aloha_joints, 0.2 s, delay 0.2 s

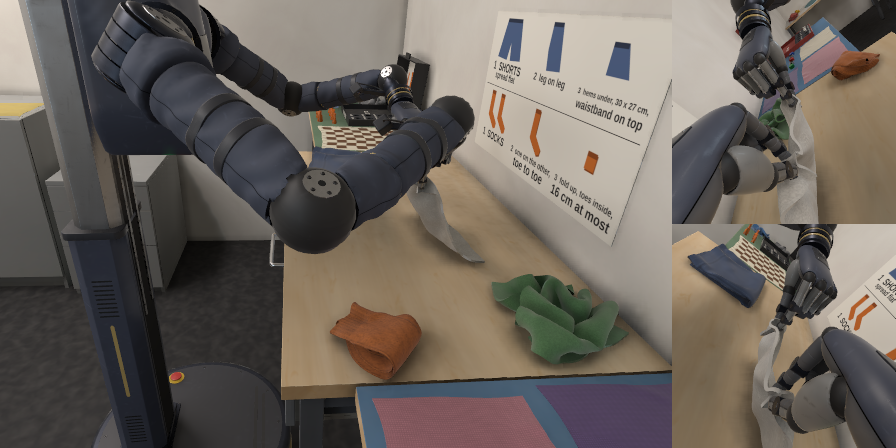R joints 54 45 -55 100 97 -55 -37, 528 -84 315, 7 28 -96, 23 93 29, 0, tips 14 36 124, 17 51 126, 6 45 63, -10 43 56, -22 42 51. L joints 49 34 -44 92 96 -66 -47, 537 53 314, 4 -35 -94, -10 93 -35, 0, tips 15 -44 125, 16 -61 126, 7 -45 62, -10 -43 56, -22 -42 51. Torso joints 760. Base. Camera 233 -889 624, 14 88 -45, 99 -14 4
[0.849, 0.585, -0.773, 1.611, 1.673, -1.147, -0.825, 0.00, 0.015, -0.044, 0.125, 0.016, -0.061, 0.126, 0.007, -0.045, 0.062, -0.010, -0.043, 0.056, -0.022, -0.042, 0.051, 0.948, 0.779, -0.967, 1.746, 1.686, -0.964, -0.652, 0.00, 0.014, 0.036, 0.124, 0.017, 0.051, 0.126, 0.006, 0.045, 0.063, -0.010, 0.043, 0.056, -0.022, 0.042, 0.051, 0.760, 0.000, 0.000, 0.000]

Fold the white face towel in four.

[0.858, 0.694, -0.732, 1.877, 1.688, -1.175, -0.620, 0.00, 0.018, -0.076, 0.110, 0.022, -0.029, 0.111, 0.007, -0.045, 0.063, -0.011, -0.043, 0.056, -0.021, -0.041, 0.051, 0.964, 0.922, -0.936, 2.033, 1.676, -0.912, -0.432, 0.00, 0.019, 0.066, 0.111, 0.023, 0.020, 0.109, 0.006, 0.044, 0.063, -0.011, 0.042, 0.056, -0.021, 0.041, 0.052, 0.759, 0.000, 0.000, 0.000]
